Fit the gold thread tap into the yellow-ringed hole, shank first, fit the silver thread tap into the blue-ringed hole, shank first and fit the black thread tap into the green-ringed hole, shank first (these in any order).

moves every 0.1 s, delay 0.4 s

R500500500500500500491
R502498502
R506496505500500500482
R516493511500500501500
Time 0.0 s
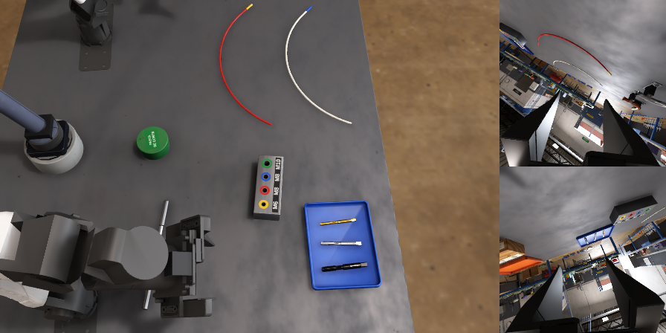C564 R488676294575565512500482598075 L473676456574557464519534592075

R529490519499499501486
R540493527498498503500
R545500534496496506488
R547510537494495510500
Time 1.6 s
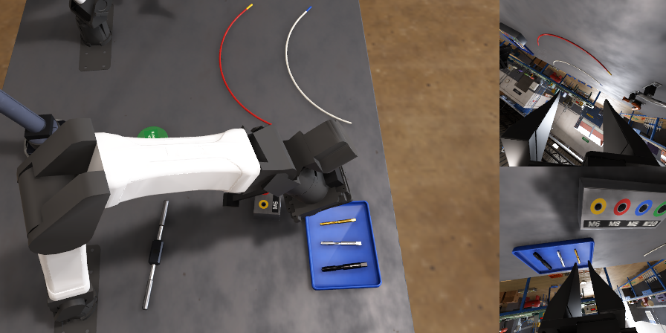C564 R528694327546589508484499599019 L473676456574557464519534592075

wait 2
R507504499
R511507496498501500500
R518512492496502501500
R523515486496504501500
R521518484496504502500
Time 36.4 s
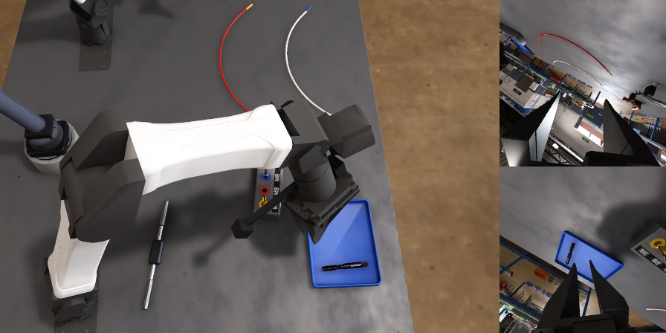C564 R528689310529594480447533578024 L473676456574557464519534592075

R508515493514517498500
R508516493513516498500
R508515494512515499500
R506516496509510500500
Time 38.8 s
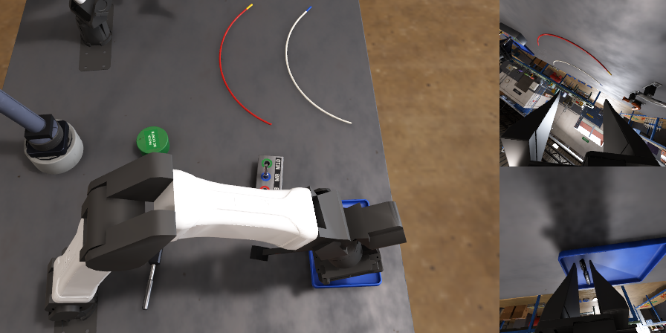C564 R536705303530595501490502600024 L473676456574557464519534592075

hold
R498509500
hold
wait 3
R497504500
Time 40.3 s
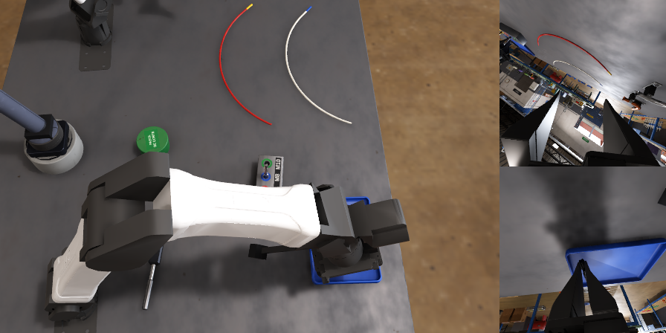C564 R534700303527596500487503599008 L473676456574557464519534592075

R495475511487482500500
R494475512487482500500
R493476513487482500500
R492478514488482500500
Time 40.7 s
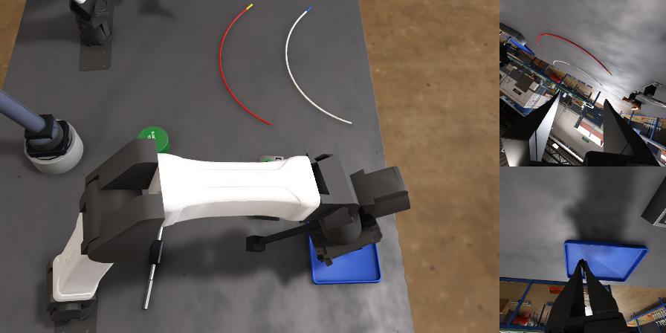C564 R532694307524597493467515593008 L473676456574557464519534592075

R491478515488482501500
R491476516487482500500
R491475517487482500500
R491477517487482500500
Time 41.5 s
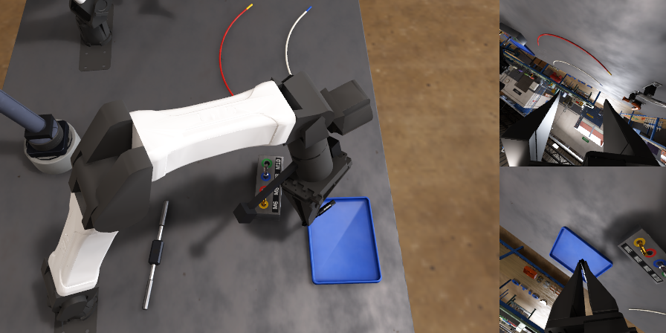C564 R524682319527593473428538558008 L473676456574557464519534592075

R489484519486482502500
R489486519485482502500
R489488519485482503500
R489489519485483503500
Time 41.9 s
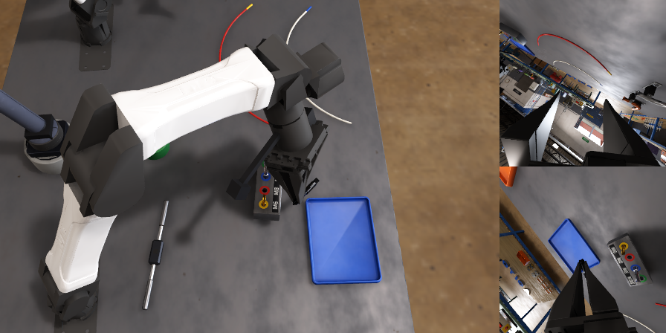C564 R520675326532589466416543534008 L473676456574557464519534592075

R490489519485483502500
R490489520485482501500
R491491520485482501500
R492492519485482501500
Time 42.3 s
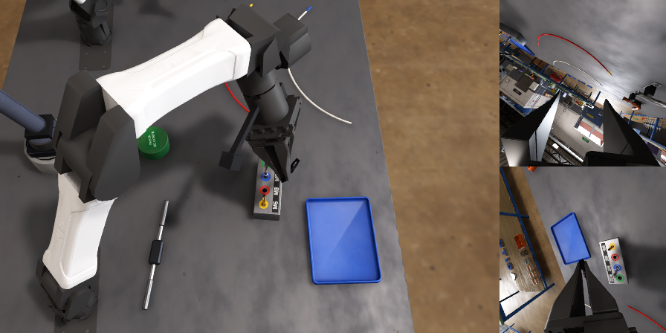C564 R515671333538583459410543506008 L473676456574557464519534592075

R492493518485482501500
R493494516484483501500
R492498514483483502500
R493501511481484502500
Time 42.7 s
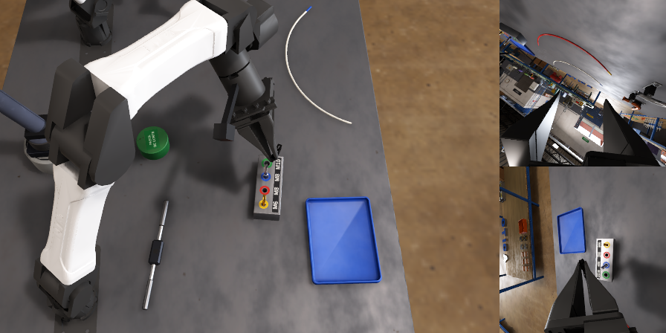C564 R511668340546576455411541478008 L473676456574557464519534592075

R493502510481484502500
R495503510481484502500
R496504510481484502500
R497506509481484501500
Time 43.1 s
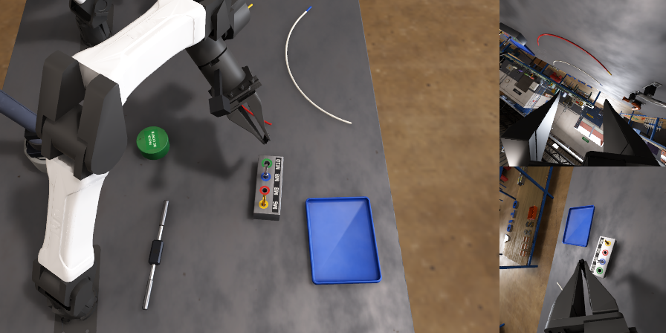C564 R508665347556569454419534452008 L473676456574557464519534592075

R498508509482484500500
R500511508483485500500
R502510506485486499500
R503511504488488499500
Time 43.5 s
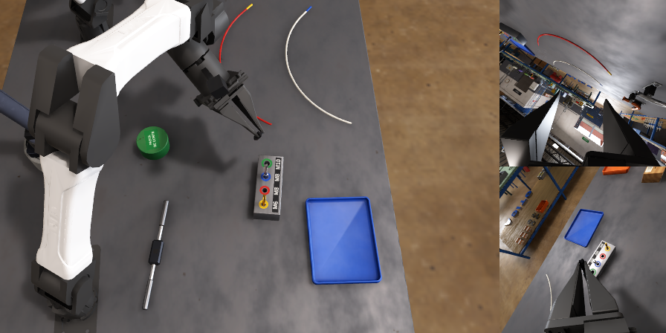C564 R506666350564560452430519431008 L473676456574557464519534592075

R503510502491491498500
R503505502495494498500
R502501501497496497500
hold
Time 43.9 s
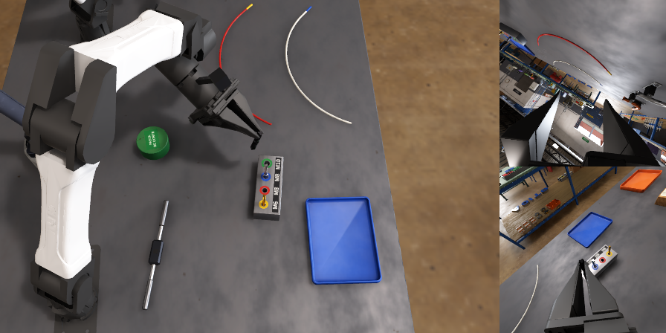C564 R507673353572551453444502417008 L473676456574557464519534592075

R500496500500498498500
hold
hold
hold
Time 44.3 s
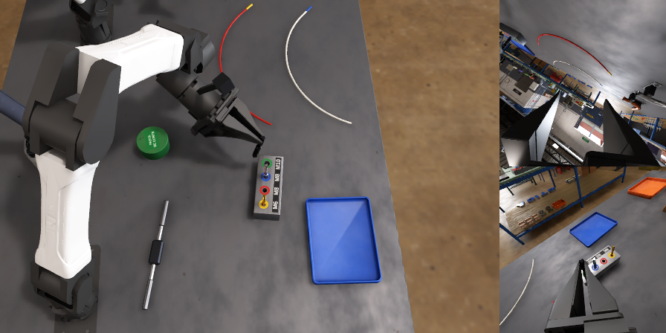C564 R508676353574548454448498415008 L473676456574557464519534592075

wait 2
R502493500
R505493499
R507493498
R510493495501499497500
R510492494
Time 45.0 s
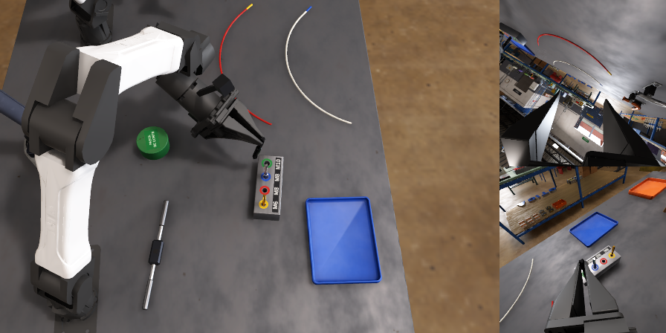C564 R508677353575548454449498414008 L473676456574557464519534592075

R508492495501500497500
R505492497
hold
R502491498
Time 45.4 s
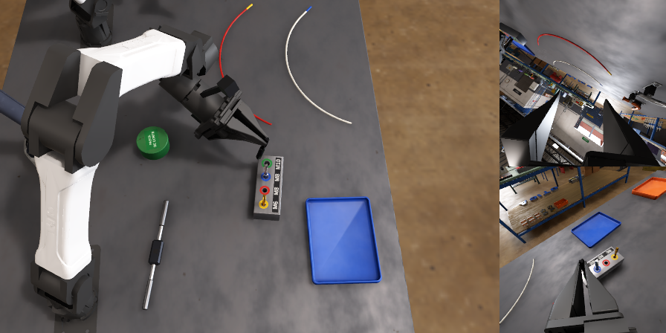C564 R511677352575548455450498414008 L473676456574557464519534592075

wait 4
R503492498
R505495497502500498500
R505498496502500499500
R504502496502500500500
R502506497502500502500
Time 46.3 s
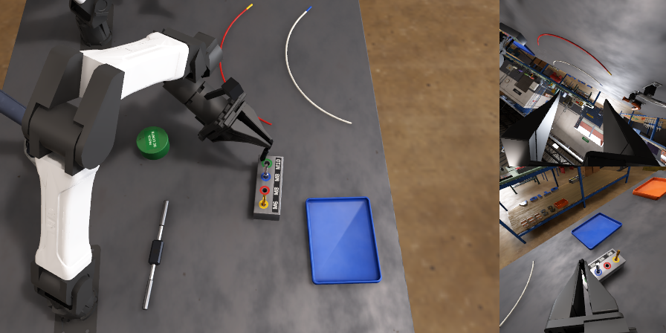C564 R512677352575548455449498414008 L473676456574557464519534592075

R501507498502500503500
R501508498
R502509497
R501510496502501502500
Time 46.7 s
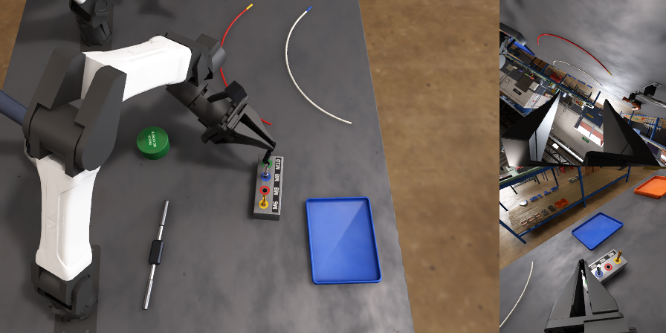C564 R513679351575549455449499414008 L473676456574557464519534592075

R499511497501501501500
R496512501500500498500
R493513503497500495500
R492514505495500493500
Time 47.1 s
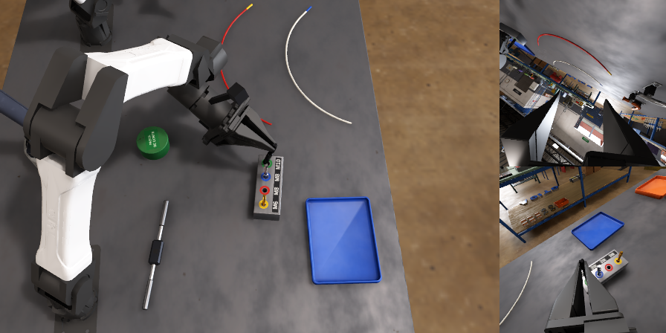C564 R514680351575549455450498414008 L473676456574557464519534592075

R491514506494500493500
R493514505495500495500
R494513504496500498500
R495510503
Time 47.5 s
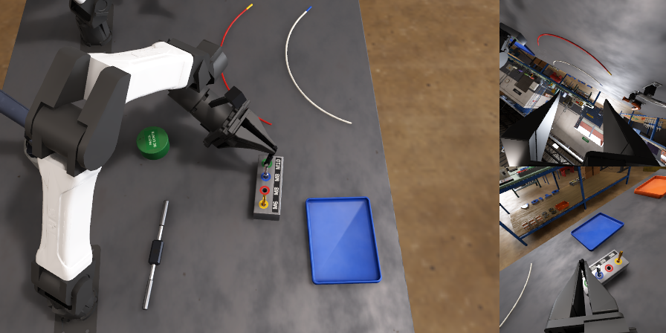C564 R512681351578543454450500414008 L473676456574557464519534592075

hold
hold
hold
hold
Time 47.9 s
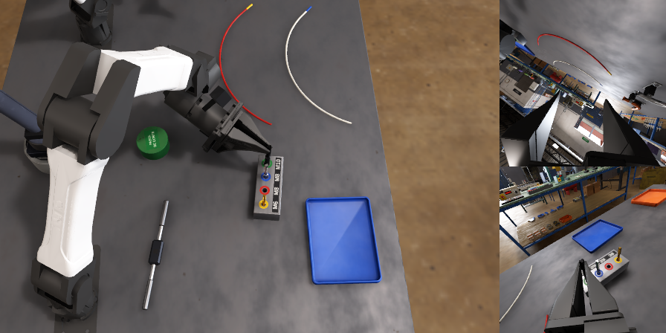C564 R511682352582533452450500414008 L473676456574557464519534592075

R496509502499500502507
R496512501498499501500
R496515500
R496516499
R497517499
R497517498497500503500
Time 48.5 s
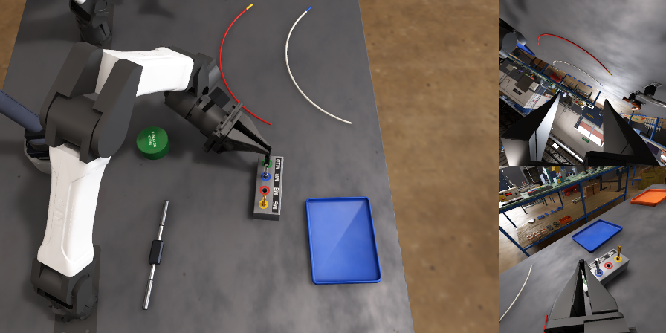C564 R511683353582532452449501414008 L473676456574557464519534592075

R497516498
hold
hold
R497512498499500503510
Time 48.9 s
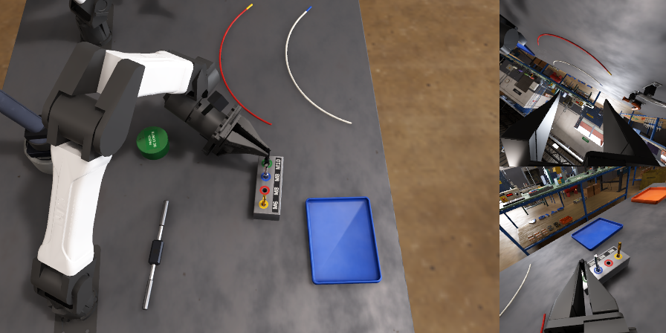C564 R510685353582531453450501413008 L473676456574557464519534592075

R498509498499500502513
R499505499
R499500500500500501500
R496496503
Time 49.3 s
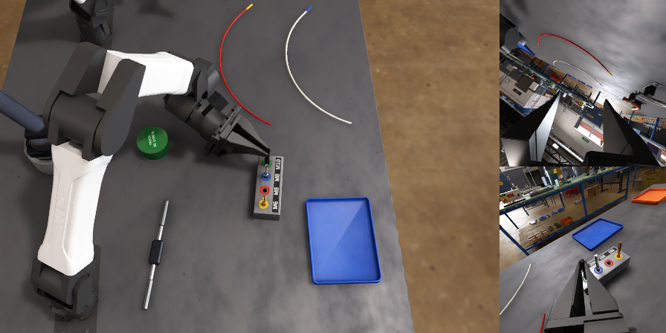C564 R510685353583531453450501413008 L473676456574557464519534592075

R493490505501500500500
R488479509
R484470511
R484460511
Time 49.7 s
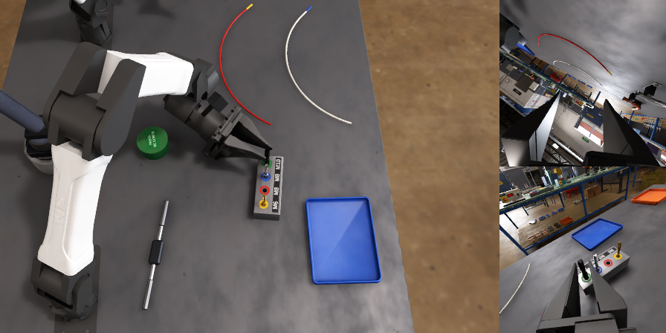C564 R510685352583531453450500413021 L473676456574557464519534592075

R487455509
R490457506503501500500
R493465503
R495478501504500500500
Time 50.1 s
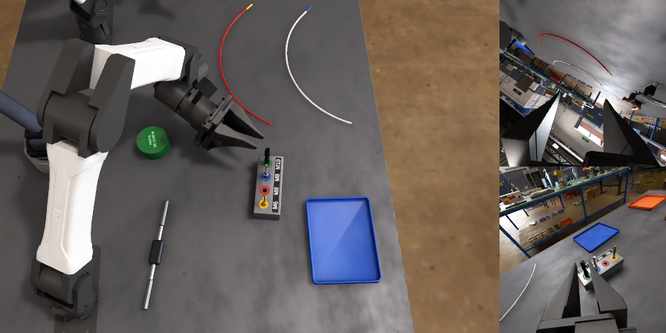C564 R505675356583530453450500413021 L473676456574557464519534592075

hold
hold
hold
hold
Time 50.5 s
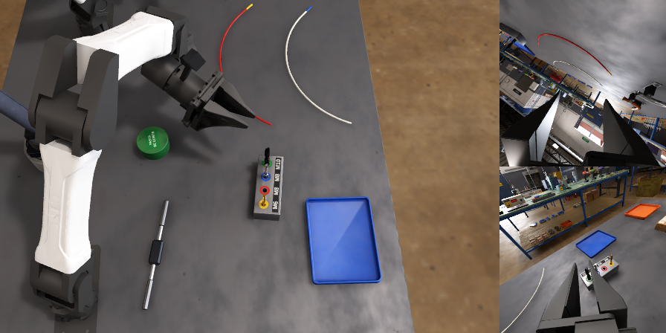C564 R503664357583530452450500413021 L473676456574557464519534592075

hold
hold
hold
hold
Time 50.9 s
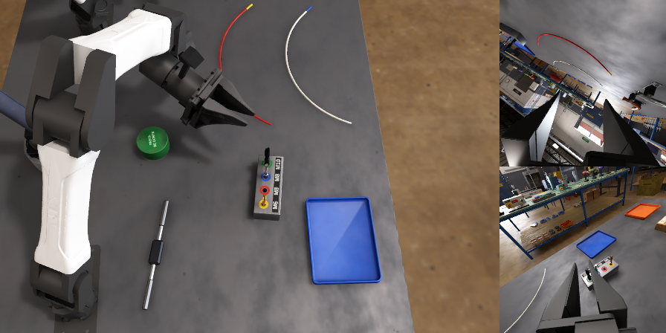C564 R503664357583530453450501413021 L473676456574557464519534592075

hold
hold
hold
hold
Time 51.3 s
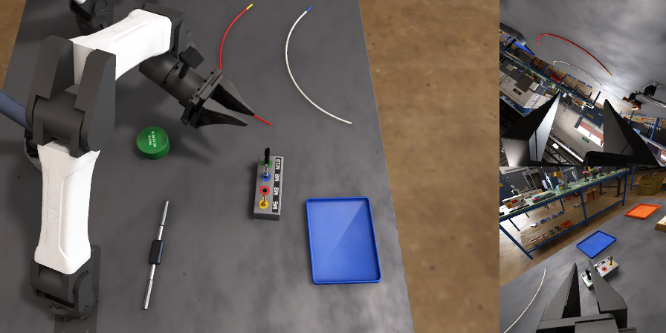C564 R503664357583530453450501413021 L473676456574557464519534592075

hold
hold
hold
hold
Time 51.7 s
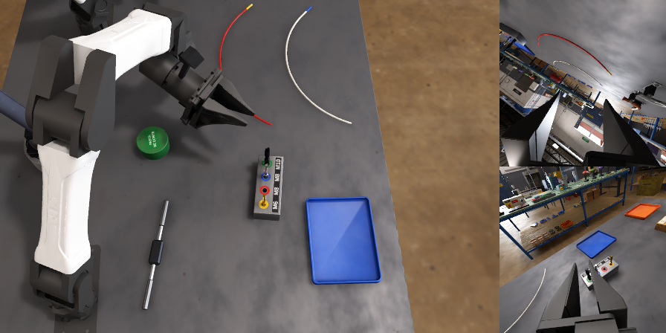C564 R503664357583530453450501413021 L473676456574557464519534592075

done
